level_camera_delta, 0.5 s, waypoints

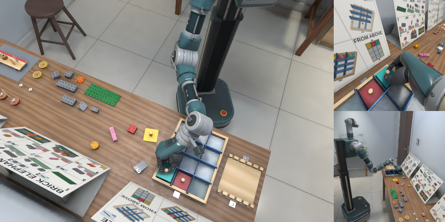R 27 838 194, 0 87 -49, -100 -3 -6, 2, tips 16 34 124, 16 58 126, 7 45 62, -10 43 56, -22 42 51. Base. Camera 901, 3 89 46, 100 -3 0

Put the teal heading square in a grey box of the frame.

R500530502499499502498t501509497i501490497m500500500r500500500l500500500 B500499500
